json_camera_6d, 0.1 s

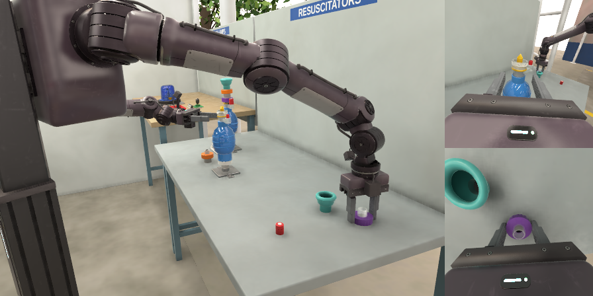R 373 182 857, 6 96 28, 98 -11 16, 52. L -47 -119 1234, 90 7 -42, -43 28 -86, 58. Base. Camera 1172, -6 -96 -28
{"right": {"position": [0.373, 0.182, 0.857], "rotation": [-0.183, -0.265, 0.947, 0.981, -0.107, 0.160], "gripper": 0.052}, "left": {"position": [-0.047, -0.119, 1.234], "rotation": [-0.057, -0.959, -0.278, -0.426, 0.275, -0.862], "gripper": 0.058}, "base": [0.000, 0.000, 0.000]}

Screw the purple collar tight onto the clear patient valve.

{"right": {"position": [0.371, 0.182, 0.856], "rotation": [-0.184, -0.266, 0.946, 0.981, -0.108, 0.160], "gripper": 0.047}, "left": {"position": [-0.047, -0.119, 1.234], "rotation": [-0.057, -0.959, -0.278, -0.426, 0.275, -0.862], "gripper": 0.058}, "base": [0.000, 0.000, 0.000]}
